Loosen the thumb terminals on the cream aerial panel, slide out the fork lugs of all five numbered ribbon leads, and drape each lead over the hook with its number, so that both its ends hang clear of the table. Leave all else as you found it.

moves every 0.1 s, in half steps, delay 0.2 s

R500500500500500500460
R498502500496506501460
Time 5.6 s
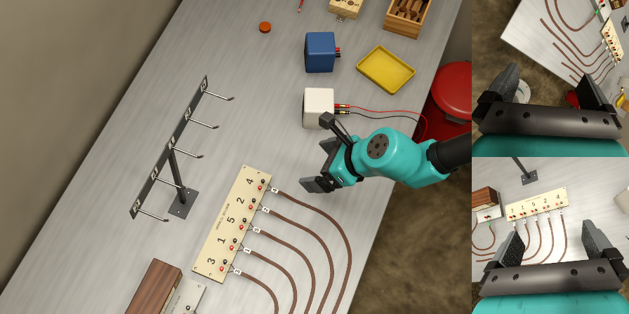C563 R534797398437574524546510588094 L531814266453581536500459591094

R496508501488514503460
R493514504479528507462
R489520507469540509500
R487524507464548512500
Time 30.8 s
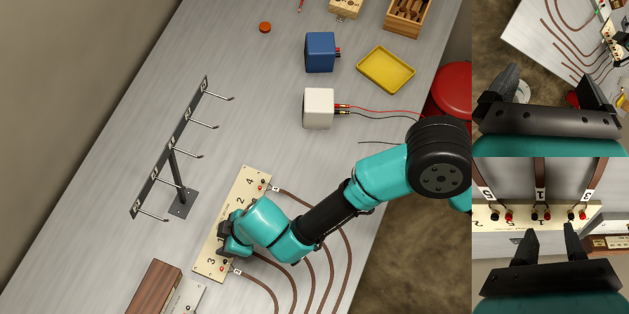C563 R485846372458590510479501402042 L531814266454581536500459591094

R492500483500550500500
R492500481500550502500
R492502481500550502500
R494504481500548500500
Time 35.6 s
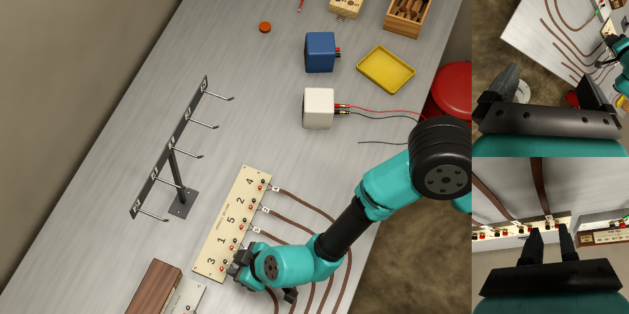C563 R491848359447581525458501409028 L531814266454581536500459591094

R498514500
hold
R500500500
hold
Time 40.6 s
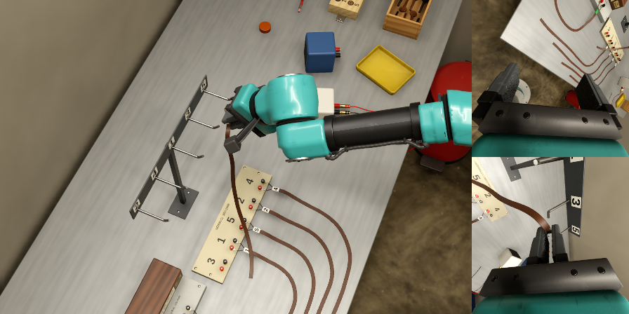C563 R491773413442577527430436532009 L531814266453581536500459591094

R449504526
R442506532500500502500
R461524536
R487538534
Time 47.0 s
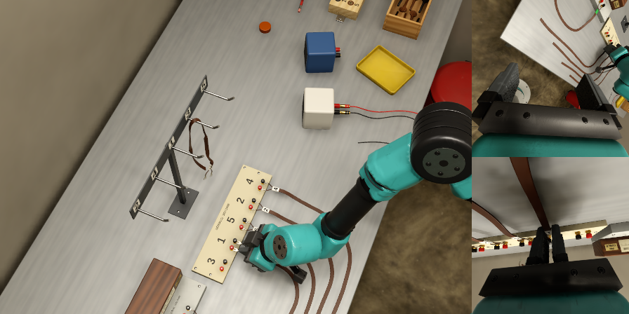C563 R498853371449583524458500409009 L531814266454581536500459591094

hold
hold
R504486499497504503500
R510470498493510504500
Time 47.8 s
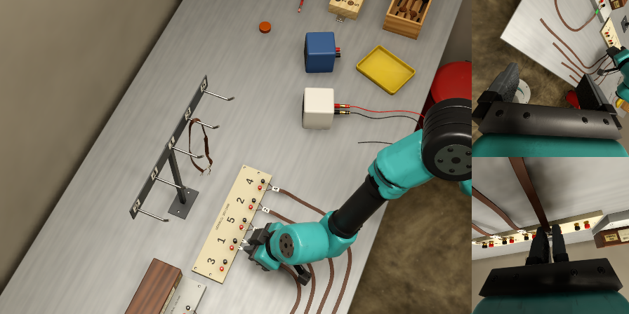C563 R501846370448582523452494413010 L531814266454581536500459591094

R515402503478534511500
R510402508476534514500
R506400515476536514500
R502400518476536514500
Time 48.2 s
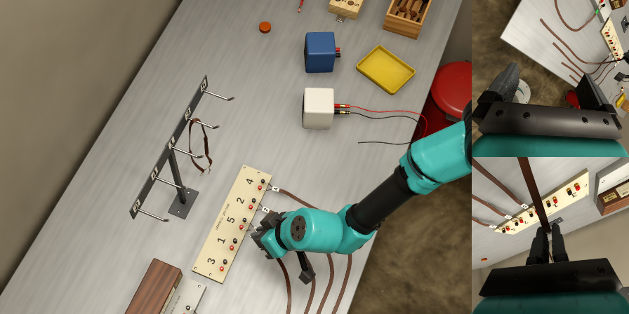C563 R505826370447581523434477428009 L531814266454581536500459591094

R502402516478536513500
R502402518476538514500
R497402521476538514500
R491406525476538514500
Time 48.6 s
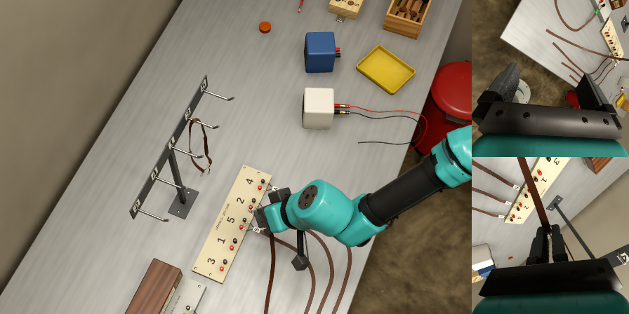C563 R506804373444580523421458454009 L531814266454581536500459591094

R478416532474538514500
R462428539474538514500
R444446550476538514500
R432460554478536513500
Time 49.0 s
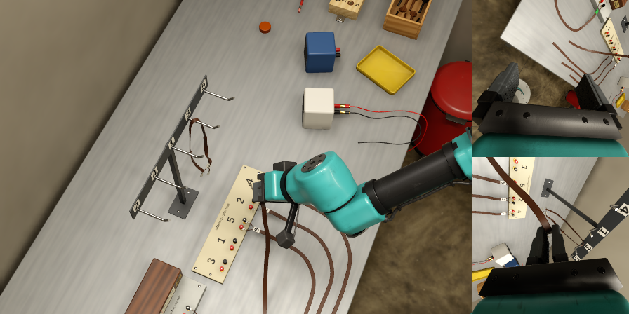C563 R504784379443578524418444487009 L531814266453581536500459591094

R431472557480532513500
R437478549484528512500
R453486537488520509500
R469490526493514506500
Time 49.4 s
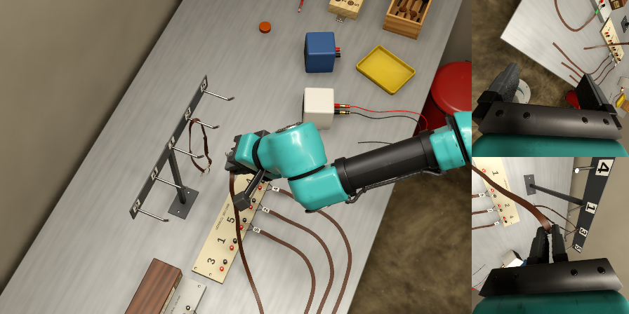C563 R490774390442578525424437519009 L531814266453581536500459591094

R484494512497506503500
hold
R500500500
hold
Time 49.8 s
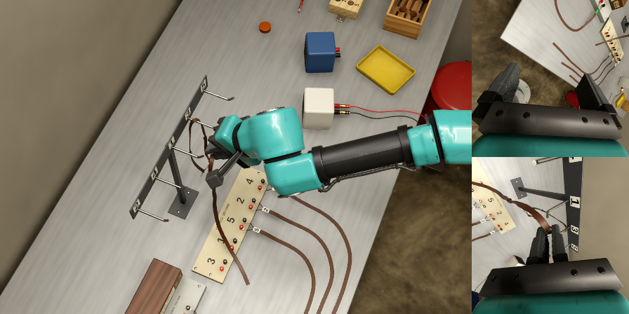C563 R483772396442577527430436532009 L531814266453581536500459591094

hold
R487502505
R472504513
R454508525
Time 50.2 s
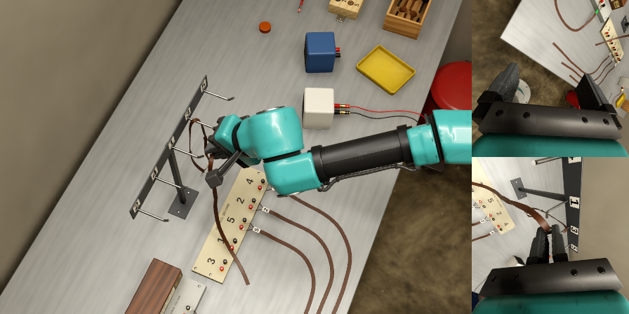C563 R483772396442577526430436532009 L531814266453581536500459591094

R442508534
R457524535
R483538535
R503548522
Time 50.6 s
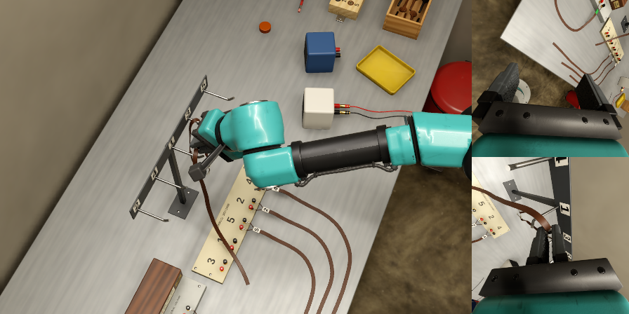C563 R473773401442577526430436532009 L531814266453581536500459591094

R512554506
R528548489500502498500
R549542481499500496500
R554546475499498494500
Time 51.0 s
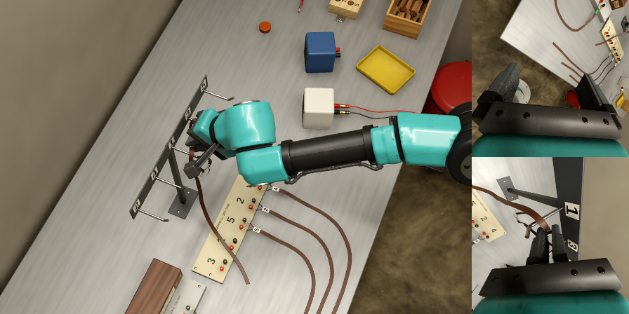C563 R472783405442577526430436532009 L531814266453581536500459591094

R546560477498496490500
R529574483500494490500
R516588490502492489500
R505596495502492489500
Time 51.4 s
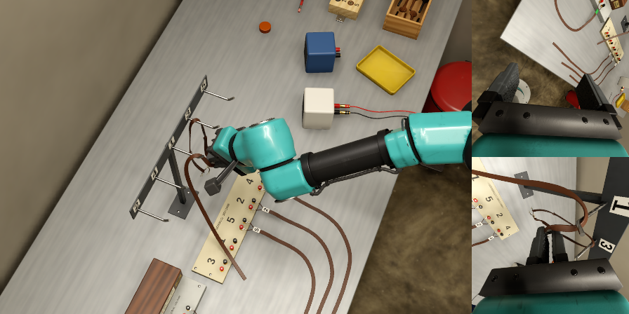C563 R482794401445579525427439532009 L531814266454581536500459591094

R498594500500494492500
R494592501500494492500
R494588501500496492500
R496570501499496494500
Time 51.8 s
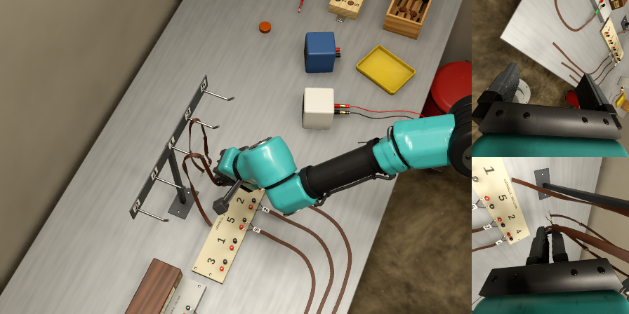C563 R484814400450583523421445527009 L531814266454581536500459591094

R498550500
R498528500500498498500
hold
R500500500
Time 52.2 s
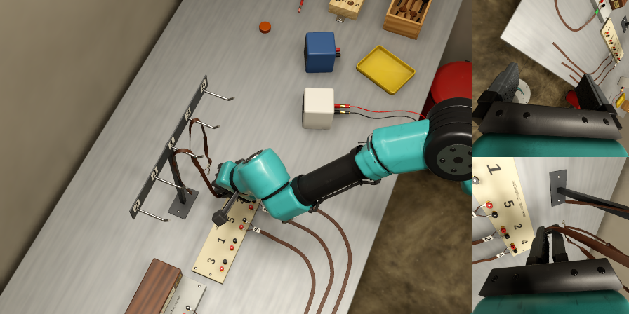C563 R483830400453585521418448525009 L531814266453581536500459591094

hold
hold
R502498500500500500519
R504498499
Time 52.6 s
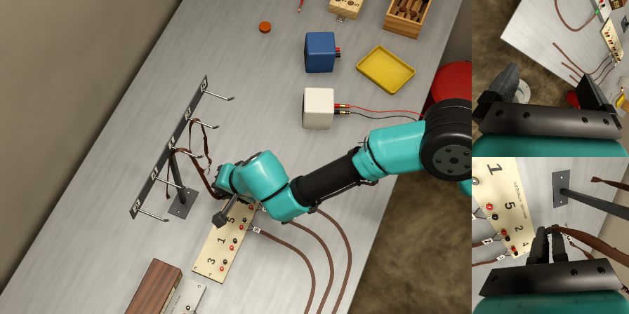C563 R483831400453586521418449524009 L531814266453581536500459591094

R503500497
R505500497
R517498492
R530496487
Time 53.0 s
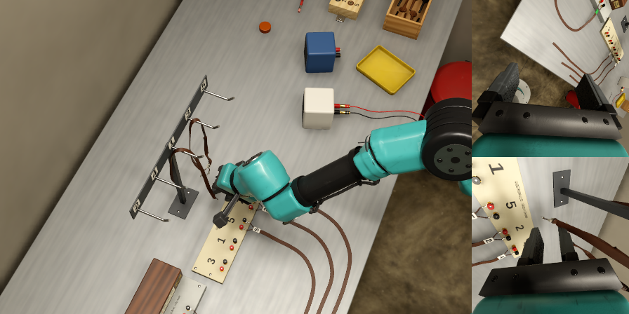C563 R484831400453586521418449524028 L531814266454581536500459591094

R546496477504494499500
R559498470509486496500
R549508472521468493500
R532518476530450489500
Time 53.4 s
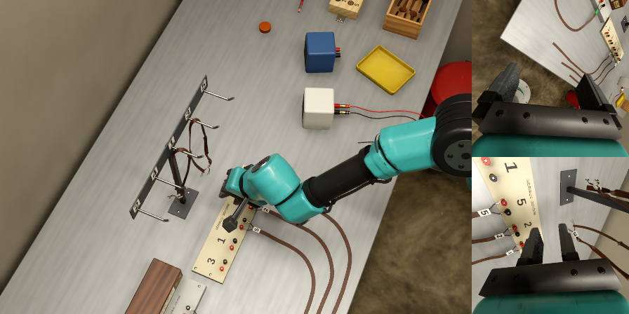C563 R490831396453586522417449522028 L531814266454581536500459591094

R518524481536442486500
R514522482538440485500
R514522482536440486500
R514522482536440486500
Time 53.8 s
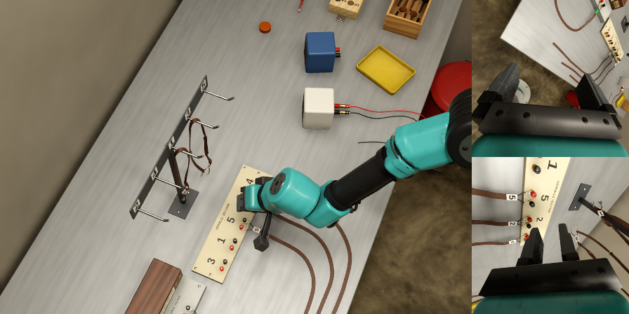C563 R498833391452584524412455483028 L531814266454581536500459591094

R514524482538440485500
R514524482536440488500
R512524483534444488500
R509530486532448489500
